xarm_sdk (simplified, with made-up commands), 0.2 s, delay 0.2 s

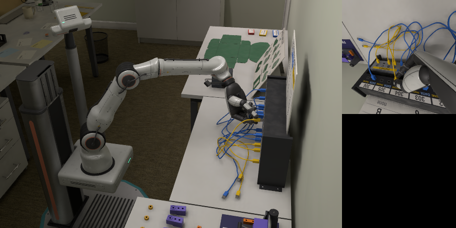R 800 79 190, 77 -63 -3, 1 5 -100, 0, tips 21 54 176, 23 81 179, 9 64 89, -14 61 79, -31 60 72. Base. Camera 818 -1356 1144, -22 81 -55, 97 24 -3
arm.set_servo_cartesian([799.8, 79.0, 189.9, -91.6, 2.6, -129.4])
arm.set_gripper_position(0)
arm.move_thumb(21.2, 54.0, 176.2)
arm.move_index(22.5, 81.0, 178.5)
arm.move_middle(9.4, 63.7, 89.0)
arm.move_ring(-14.4, 61.2, 78.9)
arm.move_little(-31.4, 59.7, 72.0)
base.move(0.0, 0.0, 0.0)

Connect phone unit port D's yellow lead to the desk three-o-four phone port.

arm.set_servo_cartesian([806.7, 77.4, 190.6, -91.6, 2.9, -129.9])
arm.move_thumb(23.3, 73.4, 169.3)
arm.move_index(26.2, 59.8, 170.6)
arm.move_middle(9.2, 63.8, 88.6)
arm.move_ring(-14.7, 61.6, 78.4)
arm.move_little(-30.6, 59.4, 72.3)
base.move(0.1, 0.1, 0.0)
